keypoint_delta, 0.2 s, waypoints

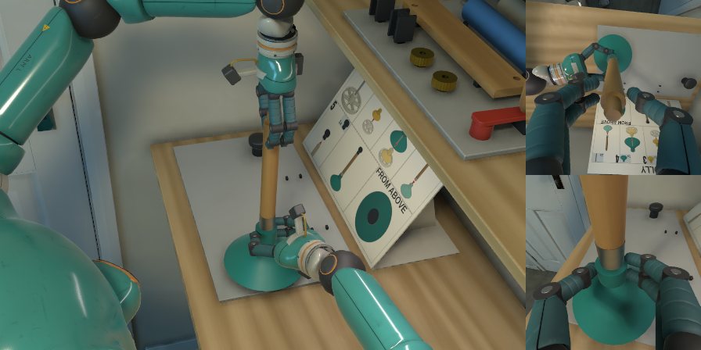R 40 845 871, -46 41 79, 87 0 50, 31, tips 0 -27 144, 12 22 146, -12 21 146. L 36 620 876, 0 100 0, -30 0 95, 35, tips 0 26 145, 12 -26 147, -12 -25 146. Base. Camera 944, 2 63 77, 100 -3 0

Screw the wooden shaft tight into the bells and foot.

R499504499513502507487502492t500525491i500475491m500479492 L501500501473500489525500511t500500500i500500499m500500500 B500500500
